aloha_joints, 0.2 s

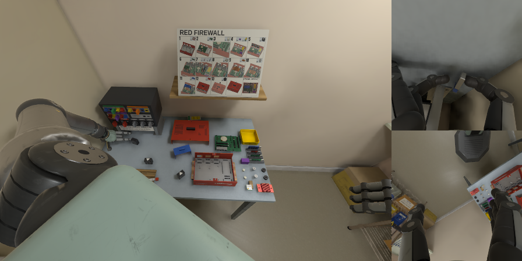R joints 152 53 -126 131 -81 37 70, 383 -270 1329, 0 0 -100, 0 100 0, 126, tips 0 -75 145, 23 74 147, 0 74 147, -23 74 147. L joints 35 80 -106 55 -4 8 48, 293 824 864, 28 30 -91, -75 66 -2, 25, tips 0 23 129, 23 -104 128, 0 -20 132, -23 -102 129. Torso joints 933. Base. Camera 117 45 1656, 53 36 -76, 56 -83 0
[0.619, 1.391, -1.846, 0.954, -0.061, 0.144, 0.833, 0.20, 0.000, 0.023, 0.129, 0.023, -0.104, 0.128, 0.000, -0.020, 0.132, -0.023, -0.102, 0.129, 2.650, 0.926, -2.192, 2.291, -1.415, 0.641, 1.217, 1.00, 0.000, -0.075, 0.145, 0.023, 0.074, 0.147, 0.000, 0.074, 0.147, -0.023, 0.074, 0.147, 0.933, 0.000, 0.000, 0.000]

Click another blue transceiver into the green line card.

[0.622, 1.386, -1.847, 0.956, -0.069, 0.133, 0.825, 0.18, 0.000, 0.021, 0.129, 0.023, -0.101, 0.130, 0.000, -0.020, 0.131, -0.023, -0.102, 0.129, 2.650, 0.925, -2.191, 2.290, -1.415, 0.641, 1.218, 1.00, 0.000, -0.075, 0.145, 0.023, 0.074, 0.147, 0.000, 0.074, 0.147, -0.023, 0.074, 0.147, 0.933, 0.000, 0.000, -0.001]
